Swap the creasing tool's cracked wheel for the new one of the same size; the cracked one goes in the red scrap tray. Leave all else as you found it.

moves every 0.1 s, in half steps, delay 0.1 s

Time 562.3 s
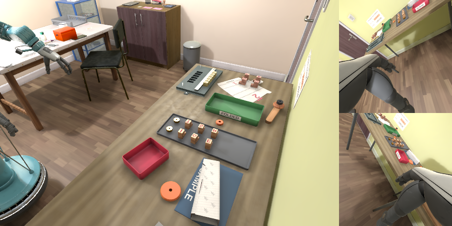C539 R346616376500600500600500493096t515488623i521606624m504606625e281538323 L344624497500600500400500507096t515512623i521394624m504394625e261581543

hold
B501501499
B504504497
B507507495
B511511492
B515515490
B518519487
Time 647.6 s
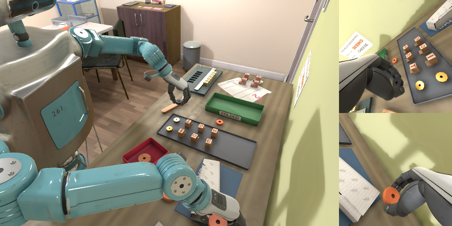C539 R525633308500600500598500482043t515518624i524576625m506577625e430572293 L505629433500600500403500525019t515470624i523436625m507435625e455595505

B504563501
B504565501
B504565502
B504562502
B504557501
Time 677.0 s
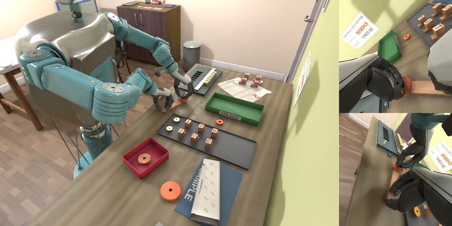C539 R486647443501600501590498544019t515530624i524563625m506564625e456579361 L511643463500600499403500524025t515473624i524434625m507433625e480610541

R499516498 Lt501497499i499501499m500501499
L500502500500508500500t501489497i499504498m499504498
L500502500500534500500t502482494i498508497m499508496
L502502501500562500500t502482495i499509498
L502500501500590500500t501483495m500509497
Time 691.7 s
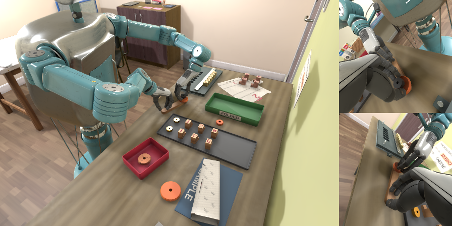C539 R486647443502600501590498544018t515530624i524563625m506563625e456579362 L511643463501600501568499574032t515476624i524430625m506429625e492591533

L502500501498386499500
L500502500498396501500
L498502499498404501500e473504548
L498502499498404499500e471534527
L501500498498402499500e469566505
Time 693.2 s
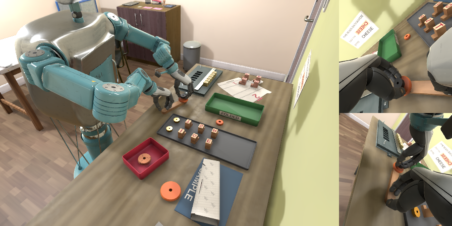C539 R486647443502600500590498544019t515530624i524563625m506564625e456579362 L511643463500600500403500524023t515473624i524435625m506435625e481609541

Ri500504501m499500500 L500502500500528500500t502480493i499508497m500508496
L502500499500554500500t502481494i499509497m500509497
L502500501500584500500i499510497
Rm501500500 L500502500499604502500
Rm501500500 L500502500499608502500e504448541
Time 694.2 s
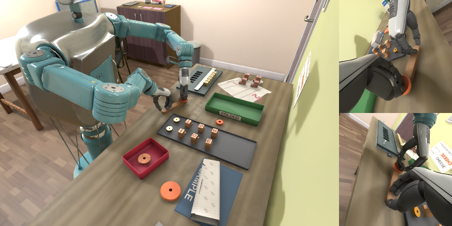C539 R486647443501600501590498544019t515530624i524564625m507563625e456579361 L511643463501600500505500600019t516470624i524436625m507436625e484593552

L500500500500612500500
L501500498500616500500
L501500498500618500500e534484389
Rm500501500 L501500498500618500500
L500500500501612498500t501488497i499506499m499506498
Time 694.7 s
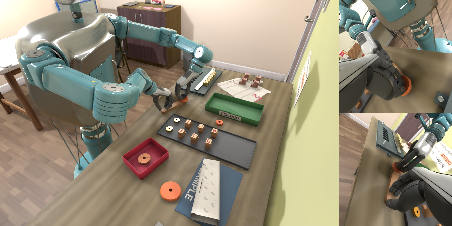C539 R486647444502600501590498544018t515530624i524563626m507563625e456579361 L511643463500600499587500549019t516470624i524436625m507436625e492593530

L500500500502594499500t500497500i500501500m500502500
L502500501502562499500t499501500i500499500m500499500e506474445
L502500501502508501500t498501500i500498500m501498500
Ri500505500 L502502501500458500500t498502499m500498499e501494538
L502502501500422500500i500498500m500498500
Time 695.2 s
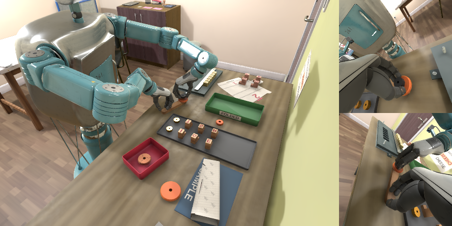C539 R486647443502600501590498544018t515530624i524563626m507564625e456579361 L511643462500600500600500503023t516472624i525434625m507434625e494588513

L502502501500404500500t500505500i500496500m500494500
L502502501500396500500i500495500m500495500
L502500501500396500500t500503501i499497500
L500500500500396500500t499502500m500499500
Ri501504502m500500501 L500500500498396499500
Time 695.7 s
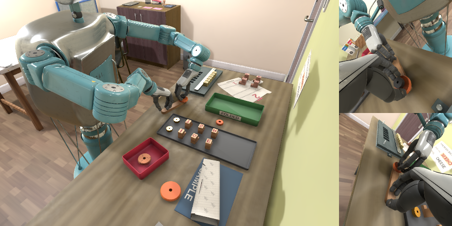C539 R486647444501600501590498544019t515530624i524564625m507564625e456579361 L511643463500600501563499578033t516477624i524429625m506429625e491591535

L502502501498398499500
L500502500498402499500e475486563
L500500500498406501500e478496546
L499500498498410501500t500499500i500501500m500501500e475530526
L501502498498418501500t500493500i500507500m500507500
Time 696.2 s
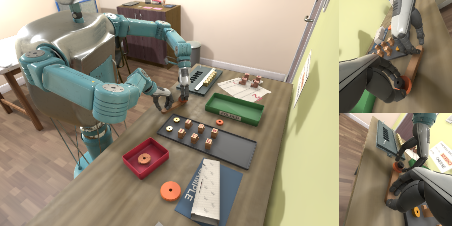C539 R486647443501600501590498544018t515530624i524563625m507563625e456579361 L511643463500600500479500598034t515478624i524429625m507429625e484590553

L504500499500430500500t500495500i500505500m500505500
L504500501500456500500t501494499i500502499m500503499
L502500499t501487497i499504499m500504498
L502500499500496500500t502480494i499508498m499507497
hold
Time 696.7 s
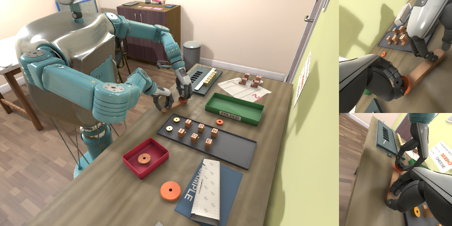C539 R486647443502600501590498544018t515530624i524563625m507563625e456579361 L511643463500600500442500581021t515471623i523434625m507435624e482596554

Lt502483495i499509498m499509497
L502500501500502500500t502482494i499509497
L502500501500520500500t502483495i499509498
L500500500500544500500t502482494m500508497
Rm499501500 L500502500500564500500
L500502500500572500500t501480494i499511497m500509497
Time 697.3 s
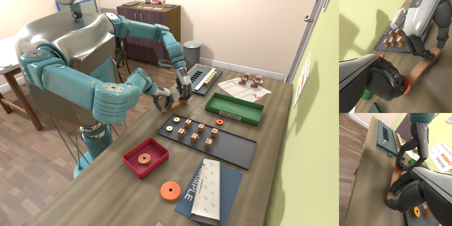C539 R486647443501600501590498544018t515530624i524563625m507563625e456579361 L511643463500600500454500589019t516470624i524435625m505436624e482595554

L501500498500576500500
L499500498500578500500
L498500499500578500500t498478492i498514495
Rm501501501 L500500500500496500500t496475490i498516494m500507497
Lt494476491m501506498
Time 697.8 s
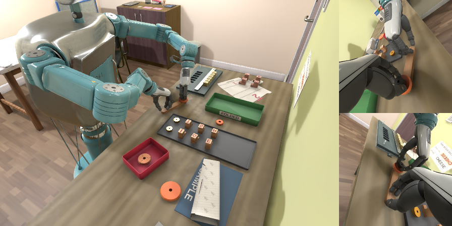C539 R486647444501600501590498544018t515530624i524562625m506563625e456579361 L512643463501600500518500598017t521469624i524434625m505440623e486593549

Lt494476491i498516495
Ri500505501 Lm501508497
hold
Ri500506501 L502500501500502500500t496474489i497517494m500509496
L500500500500510500500t496472488i496518494m500510495
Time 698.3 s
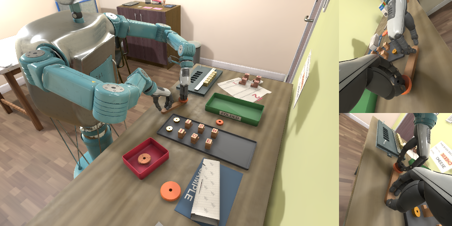C539 R486647443501600501590498544018t515530624i524563625m506563625e456579361 L512643463501600500503500600017t518469624i525434625m506439624e484593551

L500500500500522500500
L500500500500528500500i497519493
L500500500500498500500
L500500500
Lt494472487m500509496
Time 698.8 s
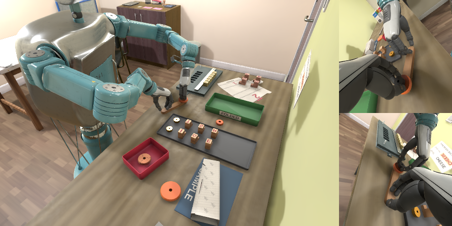C539 R486647443501600501590498544019t515530624i524564625m506563625e456579361 L512643463501600500512500599017t519468624i524434625m506439624e485593550

hold
Ri501504501
Lt497475490i497517495
Ri501503502 Lt497488496i498508498m500504498
Lt500501500i500499500m500499500
hold
Rm500502501 Lt499501500i500499500m500498500
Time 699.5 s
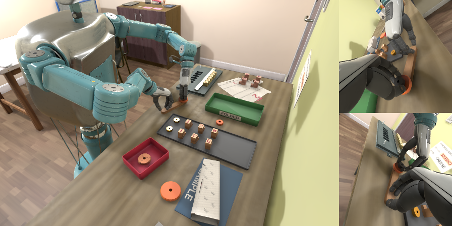C539 R486647443502600501590498544018t515530624i524563626m506563625e456579361 L512643463501600500508500600020t518470624i525432626m506438624e485593550

Lt499501500i500498500m500498500
Ri501504501 Lt499503500i500497500m500496500
Lt498512500i499491500m501488501
Ri501503500 Lt498516501i499487500m501481501
Lt498519501i499483500m501481501
Lt499518500i500483500m500483500
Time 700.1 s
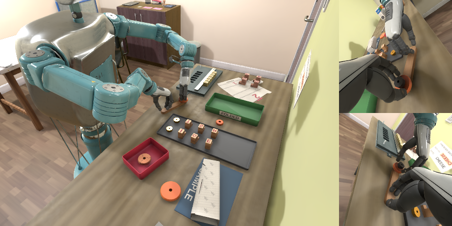C539 R486647443502600501590498544018t515530624i524564626m506563626e456579361 L512643463501600500509500600041t516480624i524423626m506426625e485593550

Li500490500
hold
Lm500498500
hold
hold
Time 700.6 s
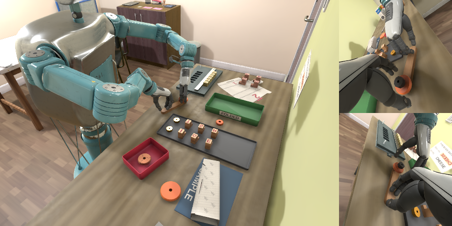C539 R486647443502600501590498544019t515530624i524564625m506563625e456579362 L512643463501600500509500600075t515498624i524408626m506409625e485593550

hold
L502496501
Rm500502501 L502486501
R497502497 L500466500
R497484497 L499448504
R497452495i500501501 L492434520
R496422493t500499500i499499500 L481428542
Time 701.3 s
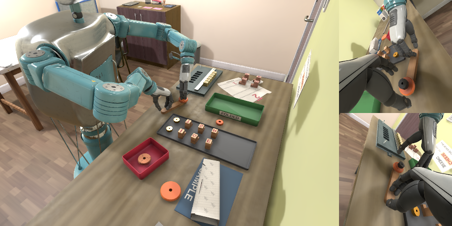C539 R486646443500600500590500544020t515530624i525566626m507565626e456578361 L512637463501600500509500600075t515498624i524408626m506409625e485591551

R487414479t500493500i499504499m500505499 L472428558
R476420461t500488500i500510499m500511499 L468434565
R470428447t500484500i500515499m500515499 L472448558
R467432442t500482500i500517500m500517500 L478462546
R473444450t500482500i500517500m500517500 L487478528
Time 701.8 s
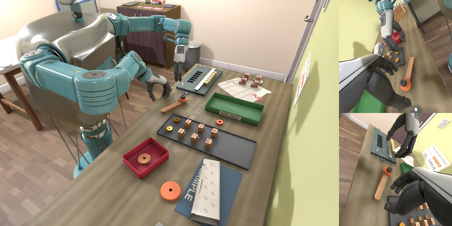C539 R481626436500600500590500544040t515520625i524575625m507575625e450564353 L505619477501600499509500600075t515498624i524408626m506409625e479583564

R480460463
R487478479
hold
R501498498
R500500500
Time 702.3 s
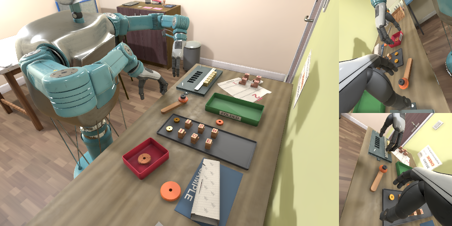C539 R476616427500600500590500544075t515502625i524592625m507592625e441559345 L504616480501600500509500600075t515498624i524408626m506409625e477581567

R500500500
hold
L500500500
L500498500
R502502501
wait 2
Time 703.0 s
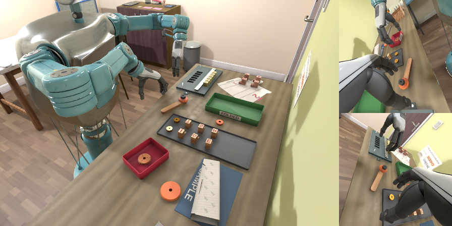C539 R477616427500600500590500544075t515501625i524592625m507592625e441559345 L504616480501600500509500600075t515498624i524408626m506409625e477581567

hold
hold
hold
hold
hold
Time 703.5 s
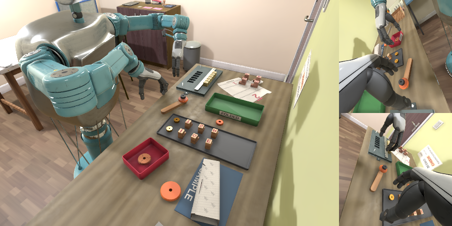C539 R477616427500600500590500544075t515501625i524592625m507592625e441559345 L504616480501600500509500600075t515498624i524408626m506409625e477581567

hold
hold
hold
hold
hold
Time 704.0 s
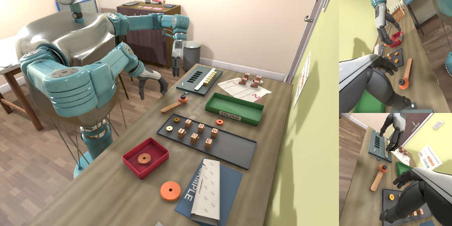C539 R477616427500600500590500544075t515501625i524592625m507592625e441559345 L504616480501600500509500600075t515498624i524408626m506409625e477581567

done
